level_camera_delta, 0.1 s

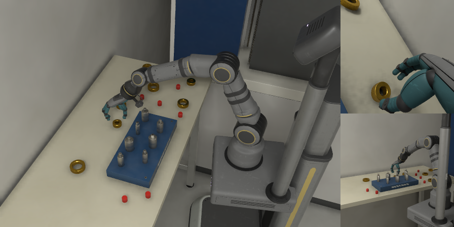R -188 1070 1095, 0 100 0, -100 0 -4, 48, tips 12 9 104, 20 70 105, 5 70 105. Base. Camera 1118, 2 69 72, 100 -2 0

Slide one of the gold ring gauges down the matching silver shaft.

R500512501500500500501t500499499i500500500m500500500
